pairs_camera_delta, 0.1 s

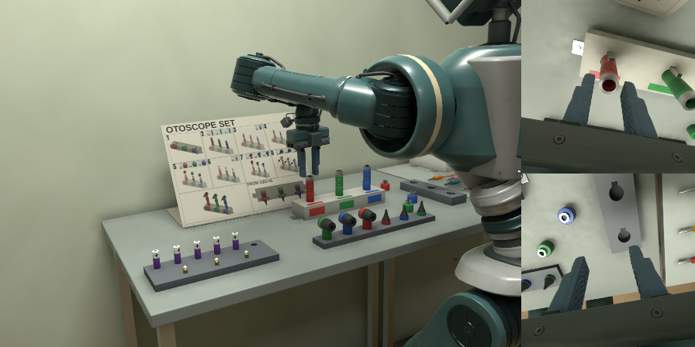R 517 -69 1364, 5 97 24, 89 -16 42, 46. L 134 -5 1309, 6 97 24, 89 -16 43, 30. Base. Camera 1248, -5 -97 -24

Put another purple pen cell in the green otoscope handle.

R: position x=+0 y=+0 z=+0 | L: position x=-2 y=-9 z=-5 | base forward=+0 left=+0 turn_left=+0.0
